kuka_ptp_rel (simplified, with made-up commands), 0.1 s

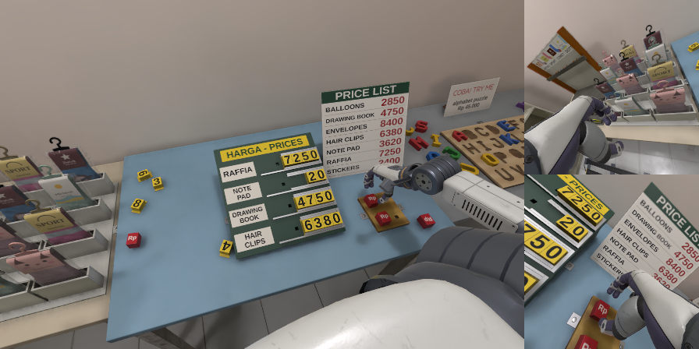R joints -49 54 32 104 54 -39 13, 346 -572 67, 1 0 -100, 97 -26 1, 45, tips 15 17 124, 23 77 125, 7 77 125, -10 40 66, -21 39 60. L joints 64 87 -69 127 54 -67 62, 470 390 264, 0 1 -100, -97 -25 0, 37, tips 15 -20 124, 24 -73 125, 6 -73 125, -10 -41 66, -21 -39 59. Torso joints 809. Base. Head -31 49. Camera 117 -39 696, 56 -33 -76, -51 -86 0

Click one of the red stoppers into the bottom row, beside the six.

R: PTP_REL {A1 0.16, A2 -0.05, A3 -0.34, A4 -0.25, A5 -0.08, A6 0.24, A7 -0.08}
R: GRIP(45.0)
L: PTP_REL {A1 0.00, A2 -0.06, A3 0.00, A4 -0.08, A5 0.01, A6 -0.01, A7 -0.04}
L: GRIP(37.5)
